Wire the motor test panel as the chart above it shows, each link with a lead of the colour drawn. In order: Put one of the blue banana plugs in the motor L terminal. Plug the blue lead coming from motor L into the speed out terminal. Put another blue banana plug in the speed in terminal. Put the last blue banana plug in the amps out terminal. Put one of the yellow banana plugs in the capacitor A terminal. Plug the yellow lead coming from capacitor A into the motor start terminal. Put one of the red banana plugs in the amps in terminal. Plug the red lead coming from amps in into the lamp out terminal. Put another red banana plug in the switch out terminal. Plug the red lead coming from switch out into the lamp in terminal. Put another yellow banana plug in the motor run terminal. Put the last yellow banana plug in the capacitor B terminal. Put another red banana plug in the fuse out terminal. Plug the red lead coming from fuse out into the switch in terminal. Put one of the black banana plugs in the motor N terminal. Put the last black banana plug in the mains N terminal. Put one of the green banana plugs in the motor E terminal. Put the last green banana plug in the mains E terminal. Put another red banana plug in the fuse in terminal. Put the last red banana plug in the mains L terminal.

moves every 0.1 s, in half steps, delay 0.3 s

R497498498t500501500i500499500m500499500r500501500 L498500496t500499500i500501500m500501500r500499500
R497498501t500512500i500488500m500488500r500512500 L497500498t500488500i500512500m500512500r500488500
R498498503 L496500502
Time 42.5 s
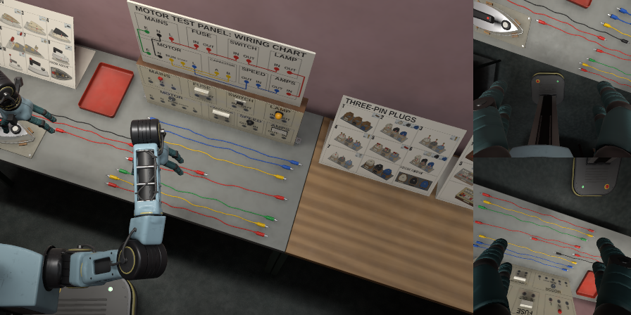C567 R454822382500600500400500499111t519434631i519566631m481566631r481434631e454785308 L357824415500600500600500502112t519566631i519434631m481434631r481566631e309792360

R498498503t500511500i500489500m500489500r500511500 L497500505t500489500i500511500m500511500r500489500
Rt500510499i500490499m500490499r500510499 Lt500489500i500511500m500511500r500489500
Rt500511500i500490500m500490500r500510500 Lt500489500i500511500m500511500r500489500
Rt500511500i500489500m500489500r500511500 Lt500489500i500511500m500511500r500489500
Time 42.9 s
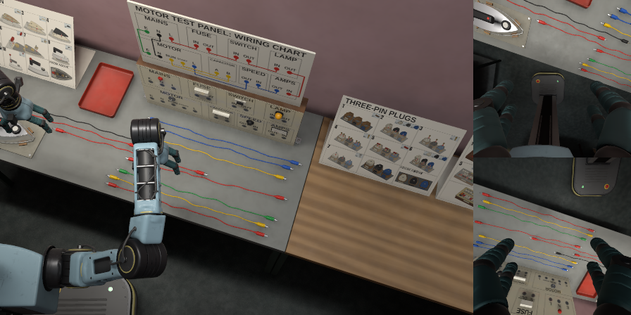C567 R454822383500600500400500499095t519445631i519556632m481556632r481444632e454785308 L357824416500600500600500502096t519555631i519444631m481444631r481556631e309792360

Rt500512500i500489500m500489500r500511500 Lt500489500i500511500m500511500r500489500
Rt500512500i500489500m500489500r500511500 Lt500489500i500511500m500511500r500489500
R498500499t500512500i500489500m500489500r500511500 Lt500489500i500511500m500511500r500489500
Rt500512500i500489500m500489500r500511500 L496500495t500488500i500511500m500511500r500489500
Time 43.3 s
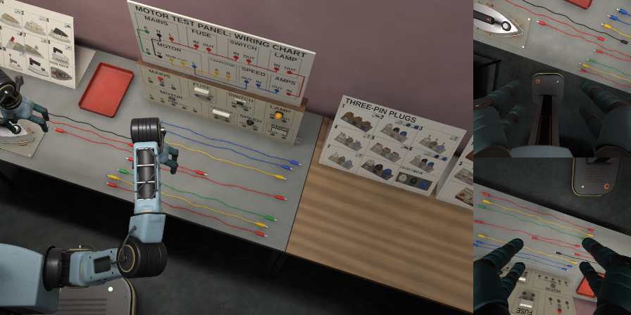C567 R454822383500600500400500499072t519457631i519545631m481545631r481455631e454785308 L357824416500600500600500502072t519543631i519455631m481455631r481545631e310793360

Rt500512500i500488500m500488500r500512500 L494498494t500488500i500512500m500512500r500488500
Rt500511500i500488500m500488500r500512500 Lt500488500i500512500m500512500r500488500
Rt500506500i500488500m500488500r500512500 L494498494t500494500i500512500m500512500r500488500
Rt500504500i500494500m500494500r500506500 Lt500495499i500506499m500506499r500494499
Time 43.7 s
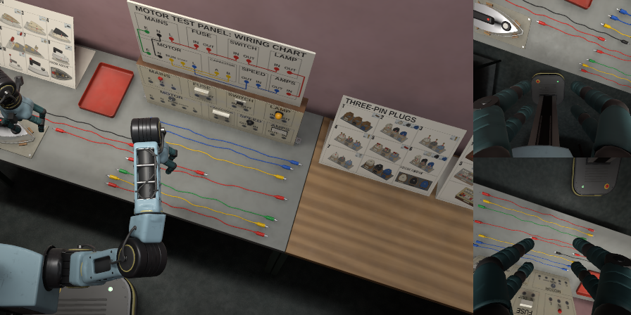C567 R454822383500600500400500499049t519469631i519534631m481534631r481466631e454785309 L357824416500600500600500502050t519532631i519466632m481466632r481534632e310793360

Ri500498499m500498499r500502499
Rt500507498i500491497m500491497r500509497 Lt500493498i500508497m500508497r500492497
Rt500501500i500498500m500498500r500502500 Lt500499500i500502500m500502500r500498500
Rt500499500 L501506496498500496500t500495498i500510497m500510497r500490497
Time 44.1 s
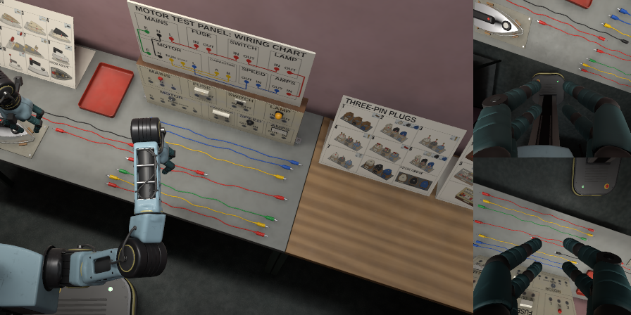C567 R454822383500600500400500499026t519480631i519522632m481522632r481478632e454785309 L357824416500600500600500502026t519521631i519478631m481478631r481522631e309792360

Ri500502501m500502501r500498501 L513518492492498487500t500503501i500498501m500498501r500501501
L530538487480494475500i500498501m500498501r500502501
R497498498 L550554478466490461500
L568562466451486446500
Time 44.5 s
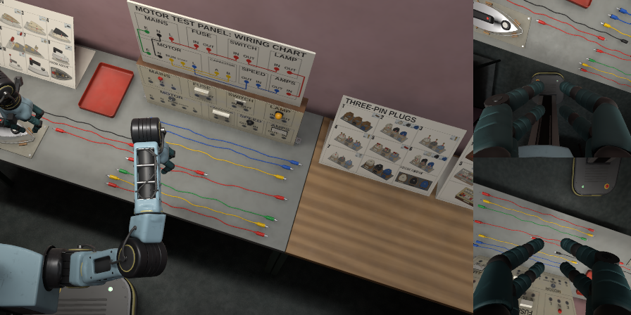C567 R454822383500600500400500499020t519482631i519519631m481519631r481481631e454785309 L357824416500600500600500502019t519517630i519482630m481482630r481518630e309792360

L583556454438478435500
L591538442420468426500
L592506441401456421500
L579466454380448416500e420612553
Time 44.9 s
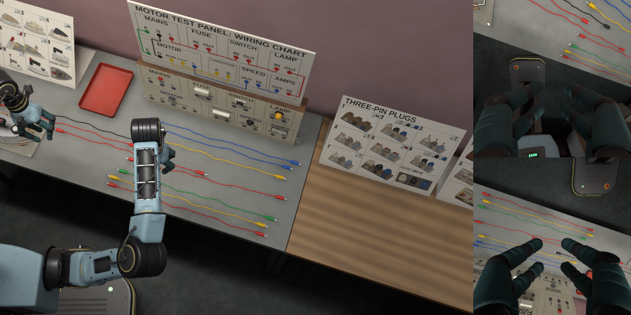C567 R454822383500600500400500499023t519480631i519520631m481520631r481480631e454785309 L365832413520597483598481508023t519519631i519481631m481481631r481519631e306797365

L551426481360442418500e410634546
L506396523342440420500e400648532
L450384575324444425500e391658509
L390396624310452428500e386668487
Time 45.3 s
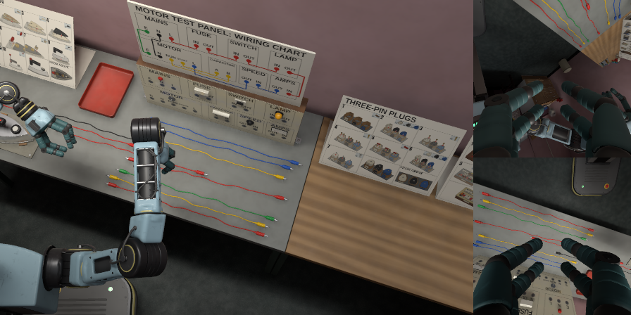C567 R454822383500600500400500499023t519480631i519520631m481520631r481480631e454785308 L384833402570549448571456554023t519520631i519481631m481481631r481519631e295810374

L333428663300464428500e386668463
L283480680300478426500e385660439
L249536677304492423500e387648414
L233588650313502420500e390632391
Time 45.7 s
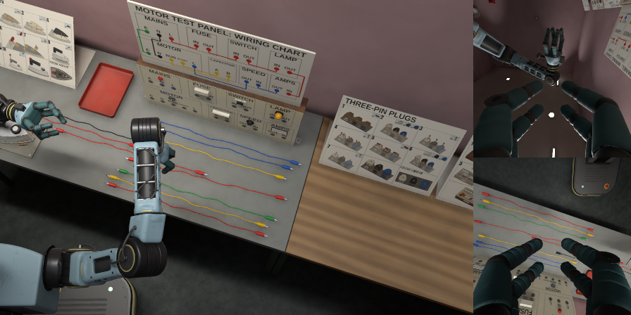C567 R454822383500600500400500499023t519480631i519520631m481520631r481480631e454785308 L376812416589464471536515592023t519520631i519481631m481481631r481519631e277835377

L238624610326512419500e395610376
L259646564340516419500e402582366
L289650522356516424500e410556364
L328644485369516433500e418530367
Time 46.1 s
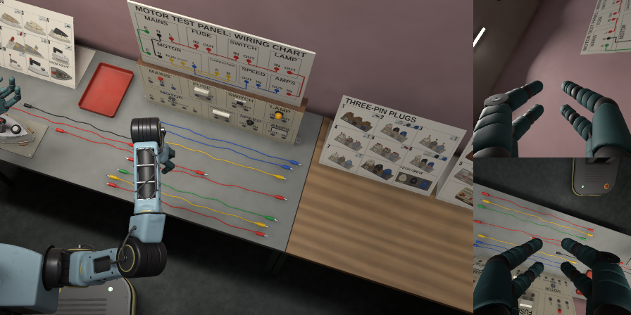C567 R454822383500600500400500499023t519480631i519520631m481520631r481480631e454785308 L334818446564436543555577534023t519520631i519481631m481481631r481519631e256860364

L364628456383516445500
L391610440397514461500e434486389
L410592433412510478500e443472405
L427574433426508492500e454462421
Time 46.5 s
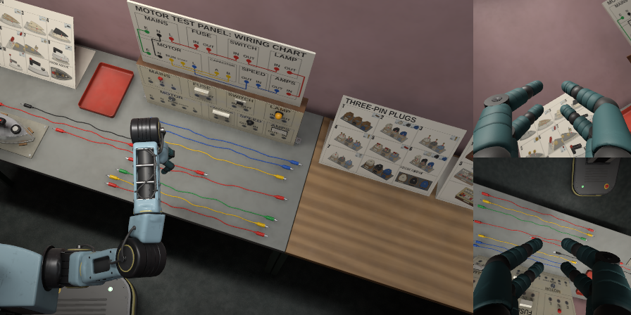C567 R454822383500600500400500499023t519480631i519520631m481520631r481480631e454785308 L298844451548467582584545469023t519520631i519481631m481481631r481519631e239871341

L446560436438506500500e461460439
L463546440449506505500e469458453
L478534447458508506500e476464467
L488522456468506505500e484470477
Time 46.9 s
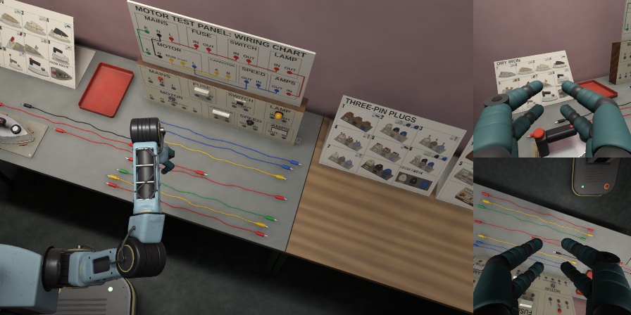C567 R454822383500600500400500499023t519480631i519520631m481520631r481480631e454785309 L283860440551505586585512449023t519520631i519481631m481481631r481519631e228867323

L495514468479506503500
hold
L500502493494502501500
hold
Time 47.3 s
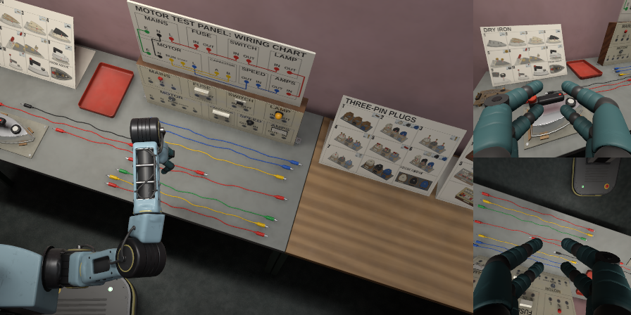C567 R454822383500600500400500499023t519480631i519520631m481520631r481480631e454785309 L279866431553526581583501445023t519520631i519481631m481481631r481519631e224860316

hold
L499498497
hold
R497504501502502501500
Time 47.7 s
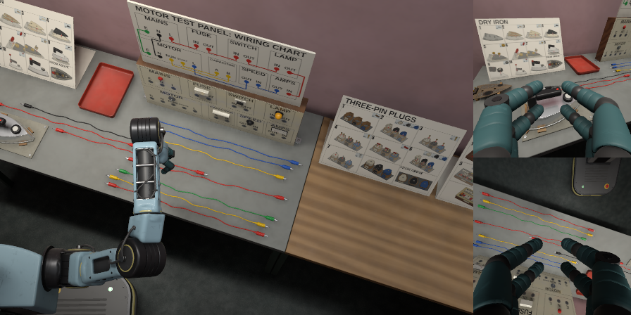C567 R454822383500600500400500499023t519480631i519520631m481520631r481480631e454785309 L279867430554529579583500444023t519520631i519481631m481481631r481519631e223859315

R491518511501506506500
R478544526503514514500e523526523
R460574546503526524500e541550536
R440604559503540535500e555576544
R419624564501554549500e562600548
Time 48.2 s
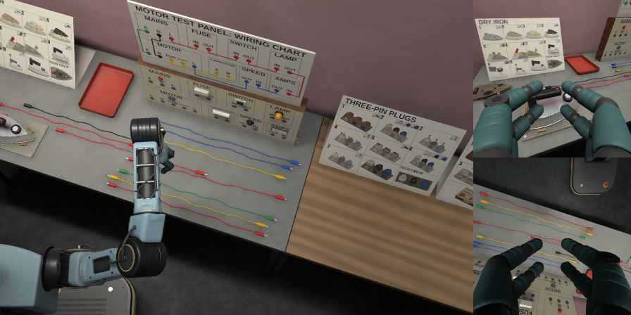C567 R454823384499600500400499500023t519480631i519520631m481520631r481480631e454785309 L279867430554530579583500444023t519520631i519481631m481481631r481519631e223859315

R400632561497568563500e564624545
R385630554489582574500e561648531
R382616544477594586500e553670514
R389596534467604593500e539678495
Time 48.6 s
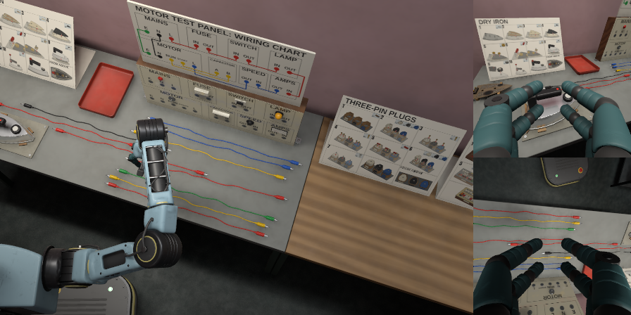C567 R442842395477597504406477525023t519480631i519520631m481520631r481480631e462796316 L279867430554530579583500444023t519520631i519481631m481481631r481519631e223859315

R407572525457608598500e522682474
R429550518451606600500e504674454
R455534514446600596500e489660437
R482522510447592592500e476636427
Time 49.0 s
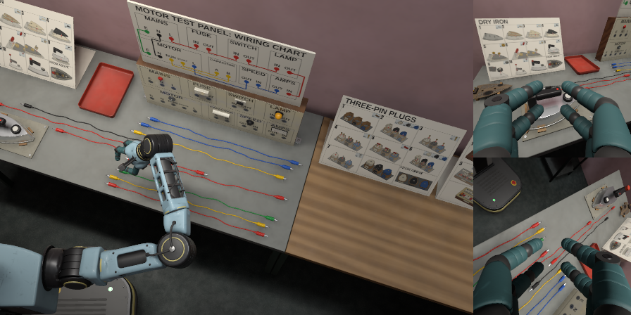C567 R421861403439577515453449572023t519480631i519520631m481520631r481480631e471821320 L279867430554530579583500444023t519520631i519481631m481481631r481519631e223859315

R501514506451580582500
R513510502459564569500
R517506499471544551500
R513502499483526529500
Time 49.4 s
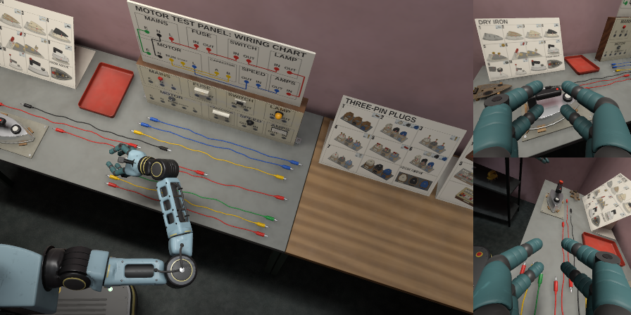C567 R413866406419545539528472592023t519480631i519520631m481520631r481480631e471848311 L279867430554530579583500444023t519520631i519481631m481481631r481519631e223859315

R506500499491512513500
R501500498
hold
hold
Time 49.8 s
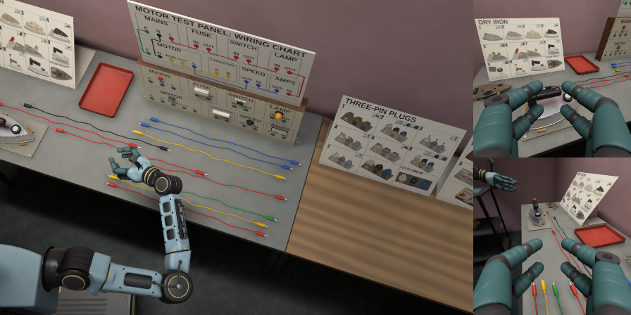C567 R416867407420530553555498584023t519480631i519520631m481520631r481480631e467859302 L279867430554530579583500444023t519520631i519481631m481481631r481519631e223859315

hold
hold
R499498497
hold
R501498496
hold
R499498497
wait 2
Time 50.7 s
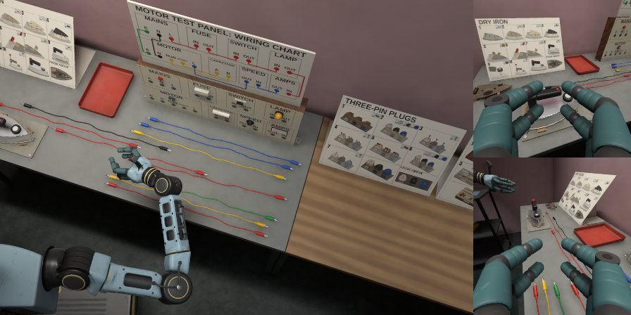C567 R416867407421530554556500583023t519480631i519520631m481520631r481480631e466860301 L279867430554530579583500444023t519520631i519481631m481481631r481519631e223859315

B503497497
B509490491
B518481483
B526472475
B533464468
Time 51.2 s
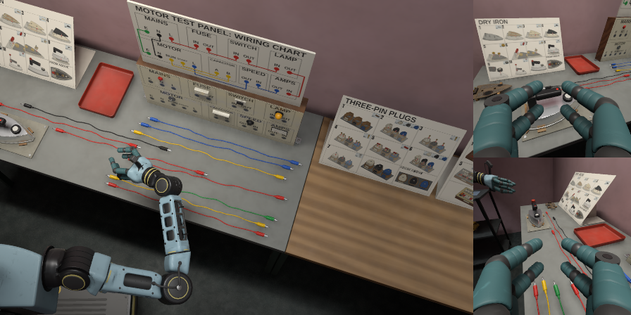C567 R416867406421530554556500583023t519480631i519520631m481520631r481480631e467860301 L280867430554529579582500443023t519520631i519481631m481481631r481519631e223859316

B538458462
B542454458
B543452456
B544451457
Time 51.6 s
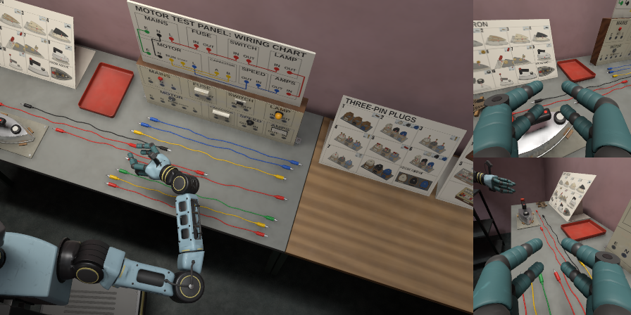C567 R431867410424530558561500579023t519480631i519520631m481520631r481480631e478860303 L296867442559529576579500439023t519520631i519481631m481481631r481519631e236859334

B542453458
B539457461
B534462465
B529469472
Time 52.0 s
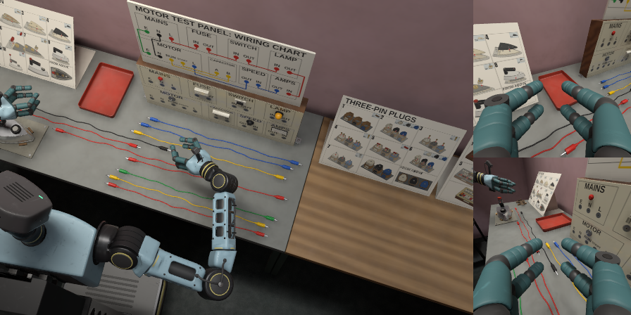C567 R469867418433530568571500570023t519480631i519520631m481520631r481480631e499860304 L340867467568530567570500428023t519520631i519481631m481481631r481519631e263859366

B522477479
B513486487
hold
hold
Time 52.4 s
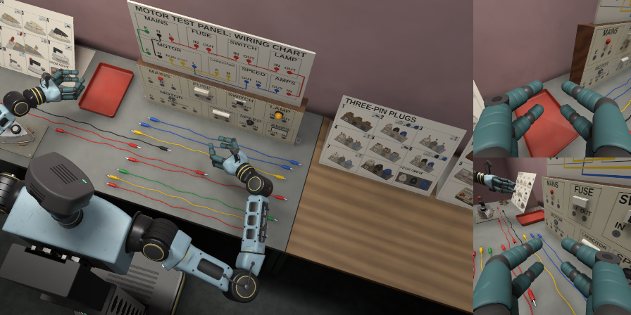C567 R499867419440529575578500562023t519480631i519520631m481520631r481480631e515860303 L376867482575530559562500422023t519520631i519481631m481481631r481519631e287858388

hold
hold
hold
hold
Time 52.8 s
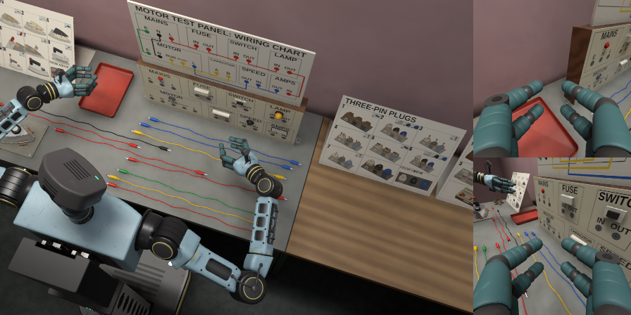C567 R505867418442530576580500561023t519480631i519520631m481520631r481480631e519860302 L383867484576530558560500420023t519520631i519481631m481481631r481519631e293858393

hold
hold
hold
hold
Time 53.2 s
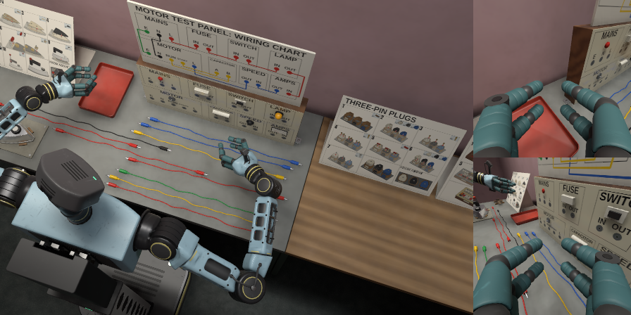C567 R505867419442530576580500561023t519480631i519520631m481520631r481480631e519860303 L383867484576530558560500420023t519520631i519481631m481481631r481519631e293859393

hold
R485506505
R467516514
R434532531
R407546547
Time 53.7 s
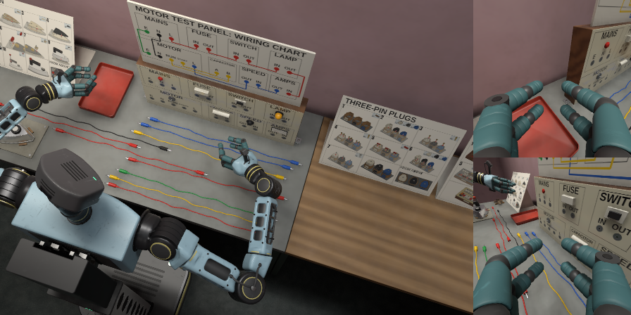C567 R505867418442530576580500561023t519480631i519520631m481520631r481480631e519860303 L383867484576530558560500420023t519520631i519481631m481481631r481519631e293859393

R387554559500498500500
R379556567
R379554571498494499500
R381552575498490496500
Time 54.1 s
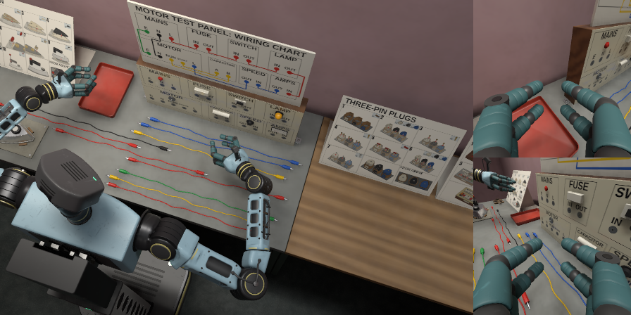C567 R495872423442530576579500561023t519480631i519520631m481520631r481480631e521859305 L383867484576530558560500420023t519520631i519481631m481481631r481519631e293859393

R381548579496484495500
R377544584496478495500
R378540590494472494500
R382540595494468491500
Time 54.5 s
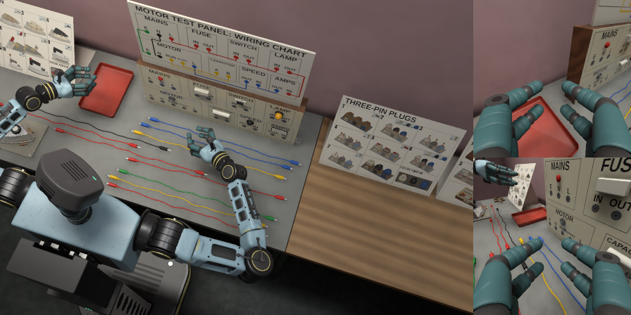C567 R475882436440530574577501563023t519480631i519520631m481520631r481480631e525861321 L383867484576530558560500420023t519520631i519481631m481481631r481519631e293859393

R390542598492464490500
R398548596493462488500
R414558583493462488500
R433564566495466489500
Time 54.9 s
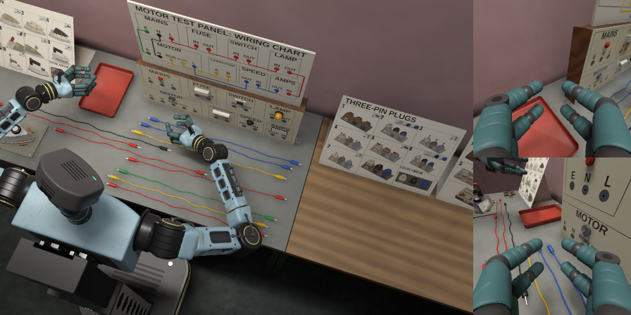C567 R454889451430534563567500574023t519480631i519520631m481520631r481480631e516874344 L383867484576530558560500420023t519520631i519481631m481481631r481519631e293859393

R456560541497478493500
R475548520
R491528506499498497500
R498512499
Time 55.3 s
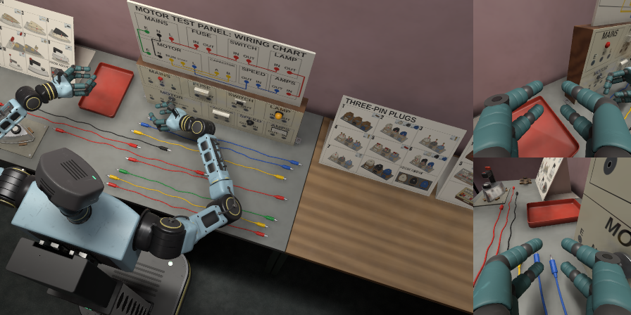C567 R438899466420541544548500587023t519480631i519520631m481520631r481480631e500877367 L382867484576530558560500420023t519520631i519481631m481481631r481519631e293858393

hold
hold
hold
hold
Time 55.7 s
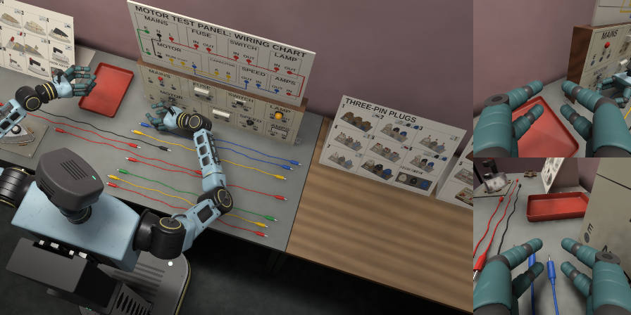C567 R435906469419542540544500590023t519480631i519520631m481520631r481480631e495878372 L382867484576530558560500420023t519520631i519481631m481481631r481519631e293858393

hold
R502498497
R504498498
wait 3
R499512497t500501500
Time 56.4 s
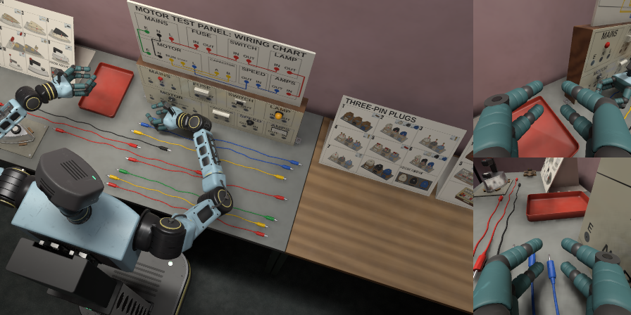C567 R435906469419542540544500590023t519480631i519520631m481520631r481480631e495878371 L382867484576530558560500420023t519520631i519481631m481481631r481519631e293859393

R499524497t500507498i500490497m500490497r500510497
R499530497t500503500i500497500m500497500r500503500
R499524497t500509497i500486495m500486495r500514495
R502516501t500499501i500500501m500500501r500500501
